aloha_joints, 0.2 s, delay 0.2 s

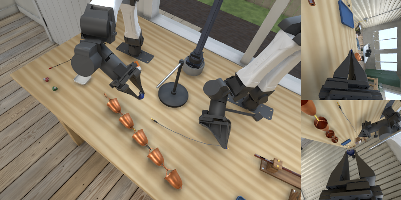R joints 19 17 81 60 37 -39, 394 -62 186, -4 83 -56, -92 19 34, 21. L joints 44 -6 165 -30 145 -87, 347 250 74, 89 27 -36, 44 -39 81, 2. Camera 700 129 672, -52 -25 -82, -51 86 5
[0.773, -0.111, 2.884, -0.530, 2.530, -1.517, 0.03, 0.325, 0.300, 1.408, 1.048, 0.652, -0.678, 0.28]

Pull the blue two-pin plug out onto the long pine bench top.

[0.699, -0.032, 2.837, -0.424, 2.440, -1.198, 0.01, 0.197, 0.179, 1.562, 1.127, 0.798, -0.833, 0.22]
